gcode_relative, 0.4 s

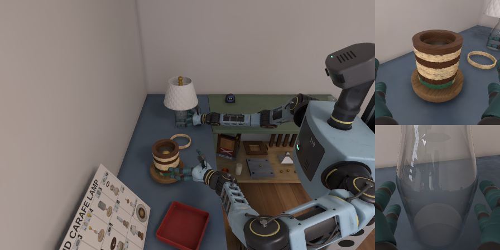R 657 -524 793, 98 -16 -15, -16 -99 0, 108, tips 18 -62 131, 19 62 131, -19 62 131, -19 -62 131. L 558 -26 897, 77 -61 -18, -62 -78 0, 112, tips 19 80 123, 19 -79 123, -19 -79 123, -19 79 123. Base. Camera 447 636 1559, 12 -81 -57, -99 -14 -1

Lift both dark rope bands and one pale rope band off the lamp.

T1 G91 G1 X-15.0 Y3.2 Z2.6 A0.0 B0.0 C0.0 S108.4
T2 G91 G1 X13.0 Y-9.6 Z-9.8
